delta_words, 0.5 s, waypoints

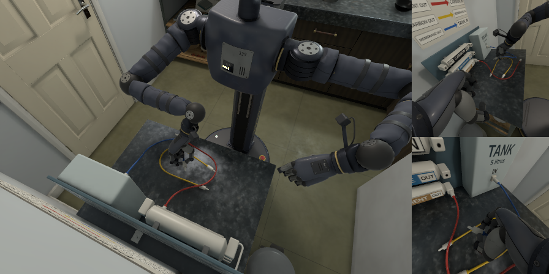R -111 767 389, 24 91 -33, -96 18 -20, 1, tips 18 35 106, 18 57 108, 7 45 63, -10 42 56, -22 42 51. L 237 627 301, -20 91 36, 94 9 32, 20, tips 17 -22 107, 17 -71 107, 7 -44 74, -10 -40 66, -21 -39 60. Base. Camera 855, -3 83 56, 100 4 0

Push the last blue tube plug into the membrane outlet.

R left 28 up 31 near 74 cw 30 tipright 12 close 1t504528479i507472477m500500500r500500500l500500500 L right 0 open 1t500500500i500500500m500500500r500500500l501500499 B500500500
